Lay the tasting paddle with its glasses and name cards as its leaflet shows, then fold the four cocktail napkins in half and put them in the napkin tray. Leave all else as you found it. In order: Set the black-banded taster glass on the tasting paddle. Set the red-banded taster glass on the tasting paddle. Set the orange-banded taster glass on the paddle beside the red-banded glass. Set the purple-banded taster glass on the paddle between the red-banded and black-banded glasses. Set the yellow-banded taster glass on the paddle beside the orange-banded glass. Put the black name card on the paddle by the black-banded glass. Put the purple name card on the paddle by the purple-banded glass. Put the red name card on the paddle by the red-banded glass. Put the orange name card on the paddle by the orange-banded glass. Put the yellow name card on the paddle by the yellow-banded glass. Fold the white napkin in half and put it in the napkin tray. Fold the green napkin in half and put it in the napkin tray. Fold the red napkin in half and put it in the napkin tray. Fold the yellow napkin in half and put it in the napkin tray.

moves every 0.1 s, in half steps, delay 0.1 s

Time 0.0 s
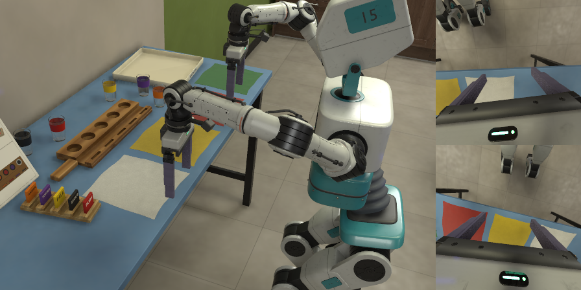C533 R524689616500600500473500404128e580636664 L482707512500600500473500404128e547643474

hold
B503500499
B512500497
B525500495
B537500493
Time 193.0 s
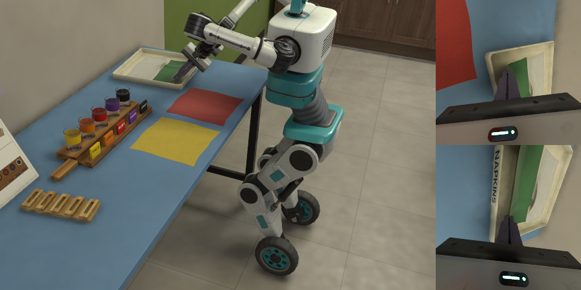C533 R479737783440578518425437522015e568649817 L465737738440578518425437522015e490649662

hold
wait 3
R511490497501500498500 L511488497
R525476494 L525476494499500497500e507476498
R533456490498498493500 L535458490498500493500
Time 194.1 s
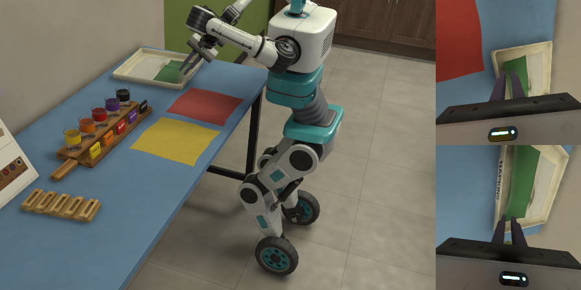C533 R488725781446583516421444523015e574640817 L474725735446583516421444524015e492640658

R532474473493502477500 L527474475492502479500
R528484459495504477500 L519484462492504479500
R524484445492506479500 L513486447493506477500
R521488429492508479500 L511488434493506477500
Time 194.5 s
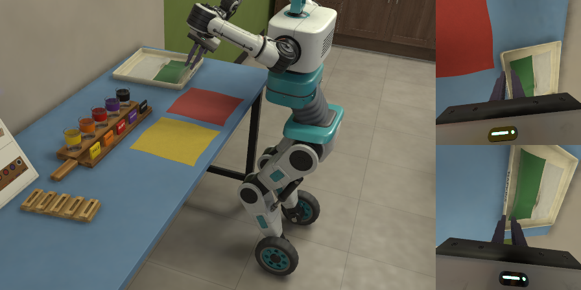C533 R495718773463592512412461528015e572634813 L481718728463592511413461529015e493638647

R519490422492508479529 L507490427492508479529e505506426
R519492418492508479500 L504492423492508479500e509508427
R517494417492508480500 L505494422492506480500e511512428
R514496418493506483500 L507496422493504483500e514514433
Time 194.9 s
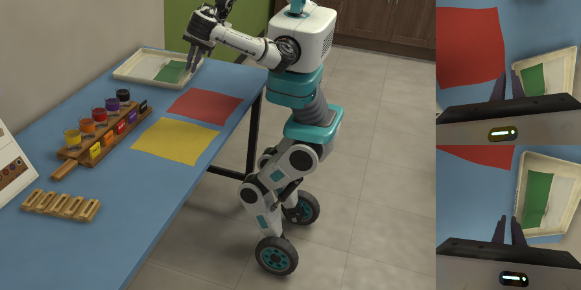C533 R499716759477597509409475534015e565632805 L482716714477597509410475535015e494639634

R513498422494502485500 L510498425494504485500
R514502425496500488500 L512504424494502487500
R514508425495500490500e470500450 L513508422493500489500
R515514421495500490500 L516514419495500490500
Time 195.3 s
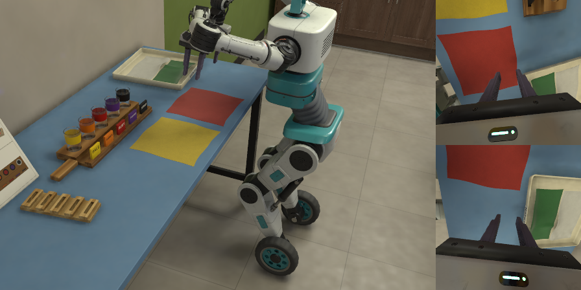C533 R503716739490599505408489538044e555632791 L484716696489599505408488538044e499645616

R515518415494500492500 L517518417495500490500
R515524415496500492500 L515524416494500492500
R515528421496500492500 L514528420496500492500
R514532431496500494500 L515532429496500492500
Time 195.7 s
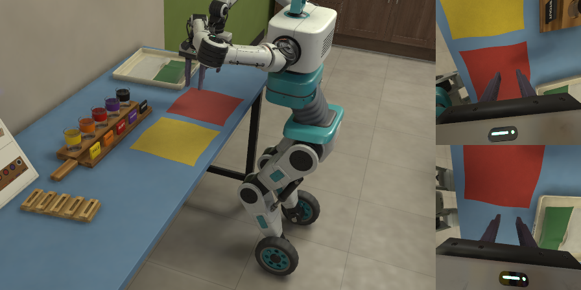C533 R506721721497600502408496538044e548636779 L488720678496600502408495539044e506653601

R511536442497500495500 L512536443496500494500
R506538462 L506538462
R503542478498500499500 L503542478499500497500e510514489
R503550491 L501548490e503508497
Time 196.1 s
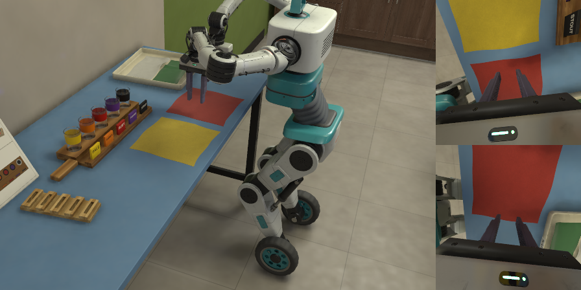C533 R508728710500600501408500538044e544641772 L490728667499600500408499539044e511659594

R501554498498500499500 L501554496
R500548500 L500550500
R500538500 L500538500
R500522500 L500520500
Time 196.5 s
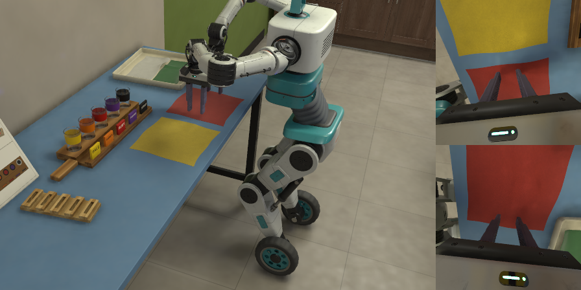C533 R508738710501600500408501538044e543645771 L490738666500600500408500539044e510660594

hold
hold
L500500500
hold
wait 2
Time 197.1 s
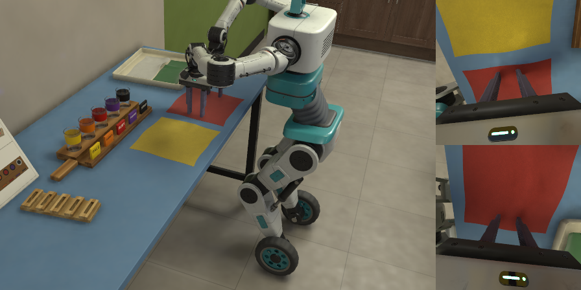C533 R508741710500600500408500538044e542646771 L490741666500600500408500539044e510661594

R500502500
R500504500 L500502500
R500506500 L500504500
R500506500 L500504500
R500506500
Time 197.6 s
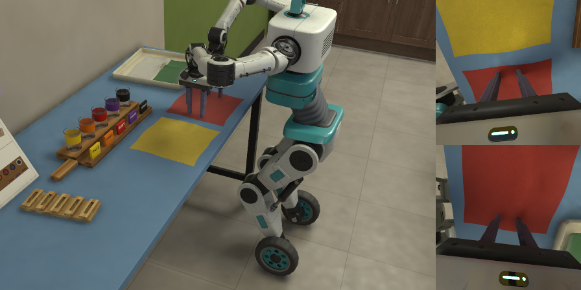C533 R508742710500600500408500538044e542647771 L490741666500600500408500539044e510661594

R500506500 L500502500
R500508500 L500504500
hold
R500506500500500500490 L500502500500500500492
R500506500500500500490
R500506500500500500490 L498502499
